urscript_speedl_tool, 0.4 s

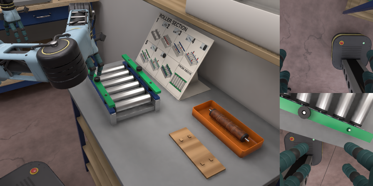R -190 478 791, 0 100 1, 74 1 -67, 50, tips 19 -33 131, 19 33 131, -19 33 131, -19 -33 131. L -612 489 1148, 0 100 0, 71 0 -71, 112, tips 19 66 131, 19 -66 131, -19 -66 131, -19 66 131. Base. Camera 1482, 0 59 81, 100 0 0

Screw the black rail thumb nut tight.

speedl(in_tool([-0.011, 0.014, -0.006, 0.00, 0.01, 0.00]), a=5) # right
rq_move(140) # right
set_thumb([0.000, 0.000, 0.000]) # right
set_index([0.000, 0.000, 0.000]) # right
set_middle([0.000, 0.000, 0.000]) # right
set_ring([0.000, 0.000, 0.000]) # right
speedl(in_tool([0.001, 0.000, 0.000, 0.00, 0.00, 0.00]), a=5) # left
rq_move(0) # left
set_thumb([0.000, 0.000, 0.000]) # left
set_index([0.000, 0.000, 0.000]) # left
set_middle([0.000, 0.000, 0.000]) # left
set_ring([0.000, 0.000, 0.000]) # left
set_base([0.000, 0.000, 0.000])
